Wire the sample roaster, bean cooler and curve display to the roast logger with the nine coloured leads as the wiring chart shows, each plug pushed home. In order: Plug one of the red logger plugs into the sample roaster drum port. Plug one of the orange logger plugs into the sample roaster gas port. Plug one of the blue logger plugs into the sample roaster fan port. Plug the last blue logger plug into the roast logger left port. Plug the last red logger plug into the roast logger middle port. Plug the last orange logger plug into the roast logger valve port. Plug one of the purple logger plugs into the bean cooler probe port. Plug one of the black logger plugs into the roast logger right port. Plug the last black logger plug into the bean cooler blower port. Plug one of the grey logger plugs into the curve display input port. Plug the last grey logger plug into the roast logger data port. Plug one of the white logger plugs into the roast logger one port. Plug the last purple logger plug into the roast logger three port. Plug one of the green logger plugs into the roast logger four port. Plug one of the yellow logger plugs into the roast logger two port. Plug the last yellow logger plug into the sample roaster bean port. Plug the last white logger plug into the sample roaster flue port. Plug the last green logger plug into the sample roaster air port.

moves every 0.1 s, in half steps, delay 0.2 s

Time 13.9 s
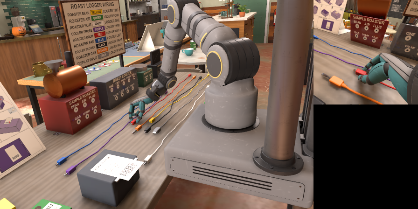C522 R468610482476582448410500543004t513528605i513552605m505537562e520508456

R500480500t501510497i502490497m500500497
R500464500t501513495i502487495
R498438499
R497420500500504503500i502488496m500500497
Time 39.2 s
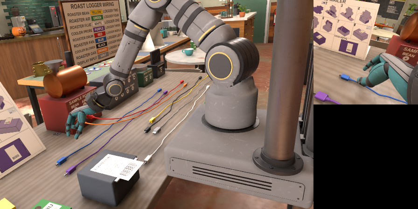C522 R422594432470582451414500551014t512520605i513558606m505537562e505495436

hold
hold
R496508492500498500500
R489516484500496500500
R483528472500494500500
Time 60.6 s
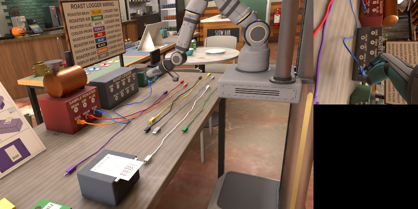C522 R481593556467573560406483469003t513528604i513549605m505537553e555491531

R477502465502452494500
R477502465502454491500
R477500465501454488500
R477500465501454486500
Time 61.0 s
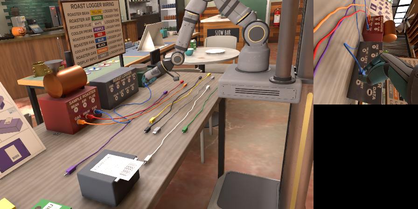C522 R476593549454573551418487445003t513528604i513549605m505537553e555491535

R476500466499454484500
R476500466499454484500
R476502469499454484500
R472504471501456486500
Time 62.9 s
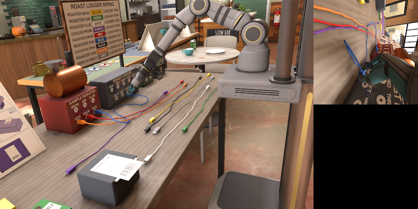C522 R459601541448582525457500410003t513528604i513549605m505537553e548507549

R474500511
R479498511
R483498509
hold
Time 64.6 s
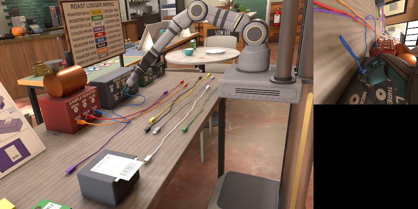C522 R452601544449582525456500410001t514530604i514549605m505537553e545512546

R483500512
R482500514
R483500515
R485502516
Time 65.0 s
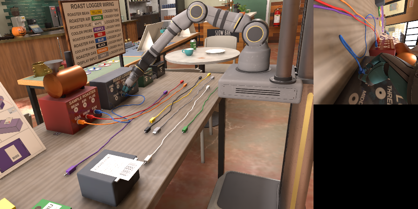C522 R451601544449582525456500410001t515529604i514549605m505537553e544513545

R489502514
R491502511
hold
hold
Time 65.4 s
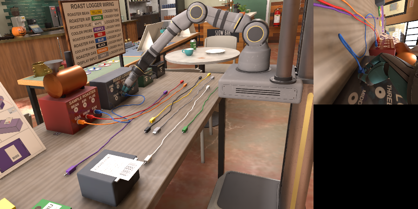C522 R451601545449582525456500410001t516530604i514550605m505537553e544513545

hold
R490502510t500519492i503478490
R491502508t500507498i501492498
R492502507t500499500i500501500
R494502505t499499500i499501500
R496502502t499498500i499501500
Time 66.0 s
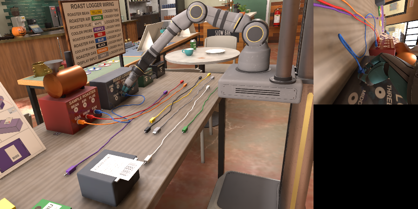C522 R451601545449582525456500410002t517529604i515550606m505537553e544513545

R501498498t499498500i499501500
R509486494t499494500i500505499m500500501
R519470492t498492500i500507499m500499504
R533450490499502502500t497495500i499505499
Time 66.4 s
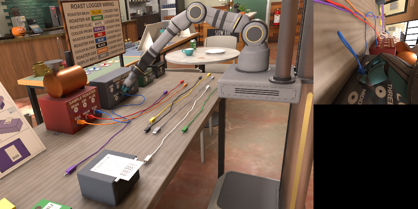C522 R450601545449582526455500411006t516526604i513553606m505537553e544513545

R549438492498506503500i499503500m500499506
R571448519497516510500m500500505
R592468545495526516500m500500502
R605490570495534519500m500500502
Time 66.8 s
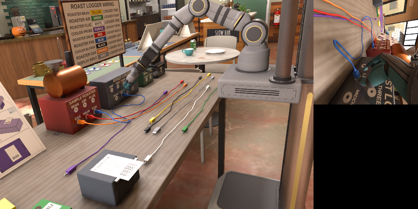C522 R455593543448581526453499412014t514521604i513558605m505536558e551502547

R608500580494538521500m500500502
R604504582495542519500
R596504581496546515500
R587504577497550510500
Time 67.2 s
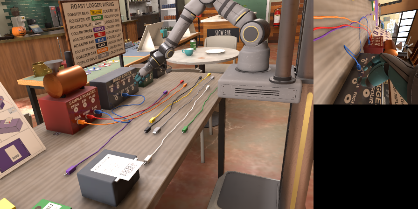C522 R472591554445576534438490422014t513520604i513559605m505536561e562494553

R580504569496550505500
R574504564496550502500
R571504559497548498500
R566502555496548495500
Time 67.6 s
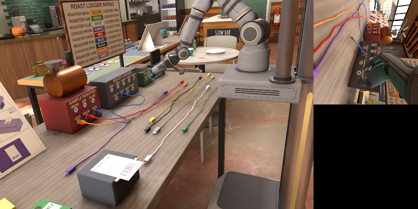C522 R487592567452574547420484442014t513520604i513559605m505536562e566490552

R561502552496548495500
R558502552495550494500
R555502550495550494500
R555502547494548491500
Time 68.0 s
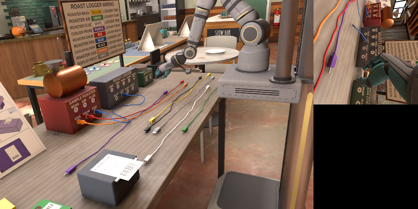C522 R499592576467576556407485467014t513520604i513559605m505536562e568487549

R552500547494548491500
R550500546494548488500
R550500546494548488500
R549500545494548488500
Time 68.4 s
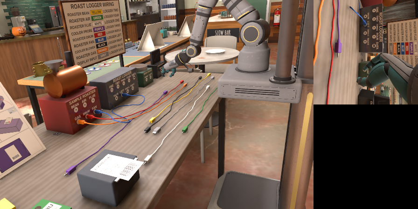C522 R509593584488579560401488495014t513520604i513559605m505536562e568485546

R547502544496546489500
R541502539494542491500
R536502532494536491500
R528500526495528494500
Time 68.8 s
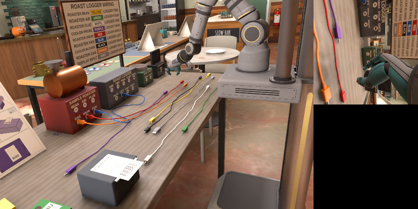C522 R517593592509581558403495522014t513520604i513559605m505536562e568484543

R520500520496520495500
R512500514500512497500
R505500506
hold
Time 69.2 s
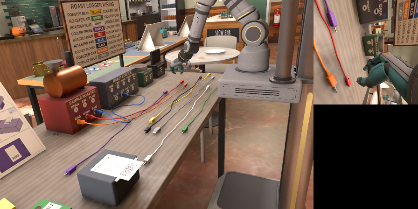C522 R522593596521582553407499537014t513520604i513559605m505536562e567484542

hold
hold
R506512509500502500500
R508526519500504500500
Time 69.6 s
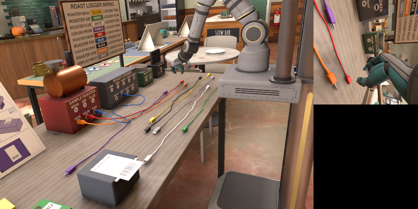C522 R523593596522582553408500539014t513520604i513559605m505536562e567484542

R513546533498506499500
R515556539498506499500
R518560539500506500500
R516556535e480542545
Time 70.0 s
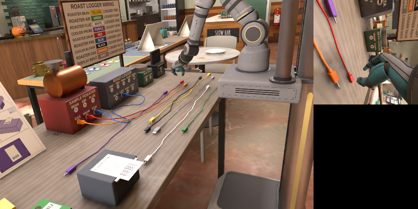C522 R525599600524582552409500541014t513520604i513559605m505536562e563488546

R512548524500502500500e485536539
R509538517
R504524511
hold
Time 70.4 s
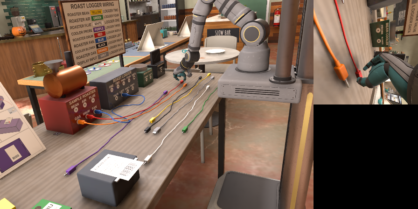C522 R527608605525582551410500543014t513520604i513559605m505536562e560494553

hold
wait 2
Rt500504500i500495500
hold
R500502500i500495500
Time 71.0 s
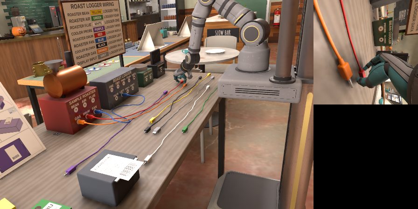C522 R527610606525582551410500543014t513521604i513559605m505536562e560496554

Rt499503500i500495500
Ri500495500
Rt500502501i501495500
R502498501t500503501i501494500
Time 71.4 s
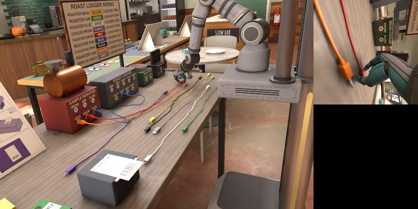C522 R527610606525582551410500543007t513525604i513553605m505536562e560496554

R502494501t500504500i501494500
R502482501t500501499i500497499
R499466502t501506498i501493497
R498442499t501511497i502490496m500500497
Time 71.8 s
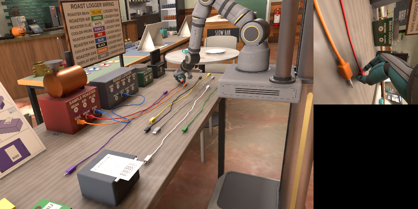C522 R527609606525582551410500543004t513526605i513550606m505536562e560495553

R495424496502498501500t501508498i501494498
R485420483505488504500
R474430468505476506500m500500497
R464454455508466509500
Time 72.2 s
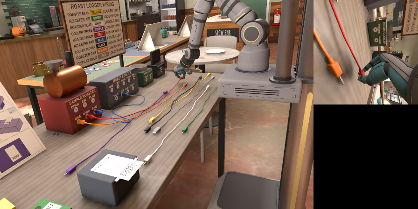C522 R527600606524582552409500542003t513526604i514549606m506536560e565488548

R456478449509460512500
R451494445510456513500i501493498m500500498
R451502442510456513500m500500498
R451502442509456512500t500508498i501492497m500500498
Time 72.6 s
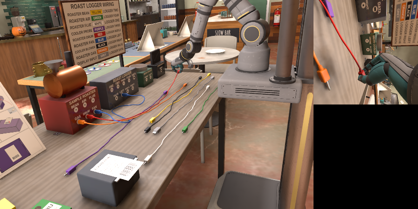C522 R519592597506580560402492521003t513527604i513549606m506536557e569484546

R451504442509456512500t501510497i502490496m500500498
R451502442507454510500t500506498i501494498
R449504441508454509500t501506498m500501499
R449502441505452506500t501507498i501494498e495514516
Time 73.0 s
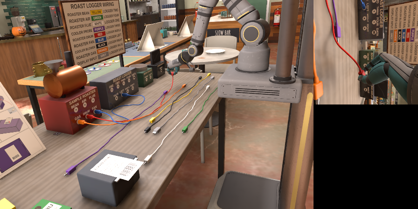C522 R511592589488576563401486498003t513527604i513548605m506537555e568486548

R448502443505452504500t501506498
R448502443504452501500t501507498
R448502443504454498500t501508498i501492498
R448502443504454495500t501507498i500494498
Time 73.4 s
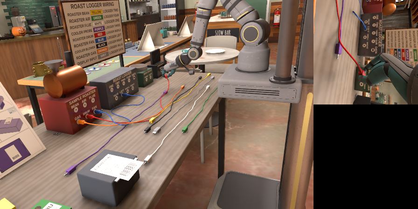C522 R502593579469573560406484471004t512526604i514549605m506537554e567488550

R447502444502454494500
R449502445502454491500i501494498
R447500447501454488500i501493498
R447500447500454487500t502508498i502492497
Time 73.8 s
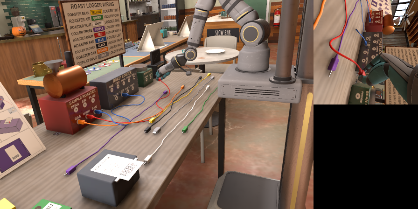C522 R493593569455573552417487447004t512527604i513549605m506537554e565489551

R447500447501454486500t502507499i501493498
R447500447499456484500t502506499i501494498
R447500447501456483500
R444504452501458486500
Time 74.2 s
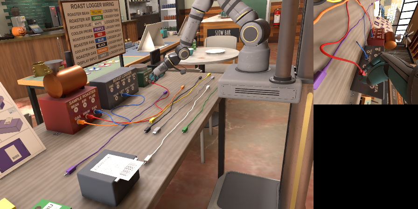C522 R484594559449577539433493426004t513526604i514549605m506537554e564492553

R439512461503460487500t501508498i501493498
R436526479503470490500t501510497i501492497m500500499
R437536500500482493500t501511497i501490497
R447538513t502512496i502489496
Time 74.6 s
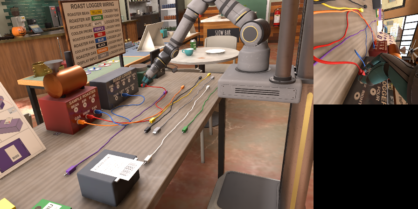C522 R474595551448581527452499412004t513527604i514549605m506537554e558498554

R461530515t502513496i502488496
R477518510500498500500t502514496i502487495m500500499
Rt502511497i502489496
Rt501507498i501493498
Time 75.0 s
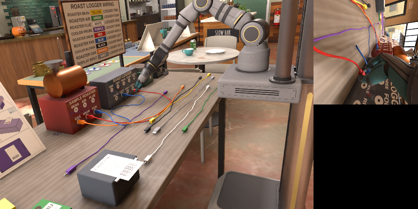C522 R465601552449582525457500410003t513527604i514549606m506537553e552506554

Rt501506498i501494498
Rm500500501
hold
R493498502498502499500m500500502
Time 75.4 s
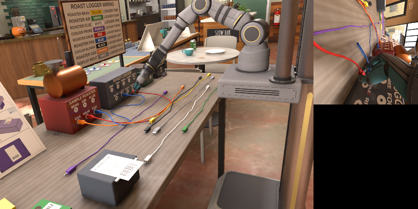C522 R464601553448582524457500410004t513527604i514549606m506537553e552506554

R484498505498504496500
R476498509498506493500
R473498509498506493500
R476498509
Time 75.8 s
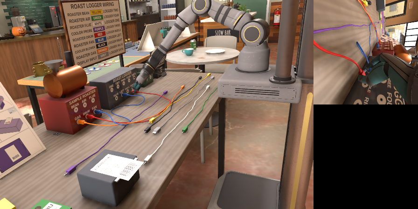C522 R463601553450583524456500410004t513527604i513549605m506537554e550507552

R478498509
R485498506
R491498506
Rt500508498i501493498
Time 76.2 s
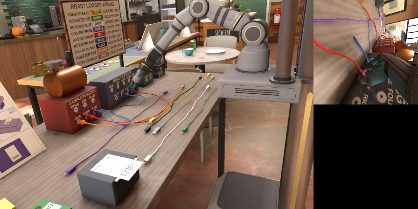C522 R459601554452584525454500411004t514527604i513549605m506537555e548509550

Rt500509498i501491497m500500499
Rt499510497i501490496
Rt500511497i502488496
Rt500515495i503485494
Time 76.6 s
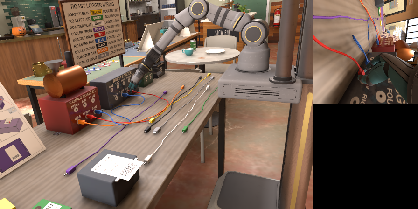C522 R458601554452584525454500411003t514527604i513549605m506537554e548510550

R495500506t501524490i504477489
R493500510t502527488i505474487
R491500511t501527488i504474486m500500499
R490500513
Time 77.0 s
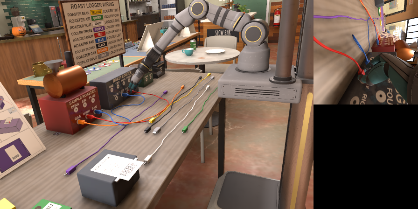C522 R458601555452584525454500411002t515528604i515548605m506537554e548510550

R489500514
R486500515
R486500515
R485500516
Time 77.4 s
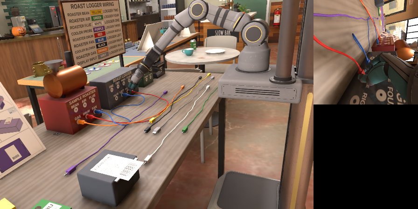C522 R458601555453585524454500411002t515528604i514548605m506537553e547511550

R485500516
R485500513
R482500514
R480500513
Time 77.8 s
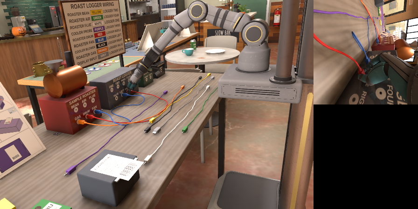C522 R457601556453585524455500411002t515528604i514548605m506537553e546512550

R483500515
R485502516
R489502514
R491502511
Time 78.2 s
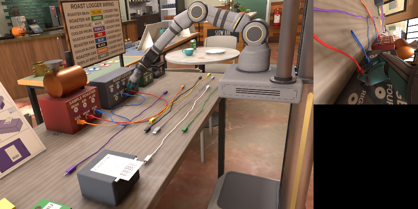C522 R456601556453585524455500411002t517528604i514548605m506537553e546513549

hold
hold
hold
R491502508t499520492i503479490
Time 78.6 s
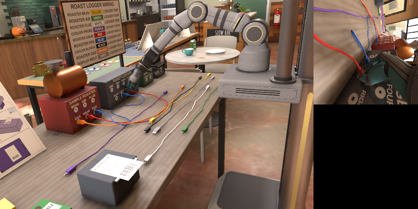C522 R456601556453585524455500411002t517528604i514548605m506537553e546513549

Rt500507498i501493498
R492502507t500499500i500501500
R494502505i499501500
R496502502t499498500i499501500
R502498497t499498500i499501500
R509484494t499494500i500506500m500500501
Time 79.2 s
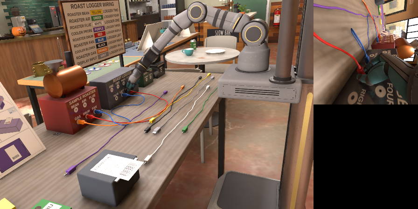C522 R455601557452584525454500411006t518526604i514551606m506537553e546513549

R516470492t497493500i500508499m500498503
R530448490500502500500t496495500i499506499m500499506
R546438490499506502500t496499500i499503500m499501506
R572446502498518506500m499500505e565418517
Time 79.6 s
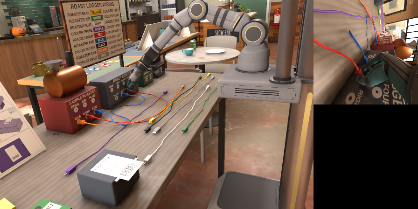C522 R457597555452584525454500411014t515520604i513557605m506536556e548508549

R592466518497530510500m500500502
R608488533497540510500m500500502
R612500538498544509500m500500502
R605506537500546507500
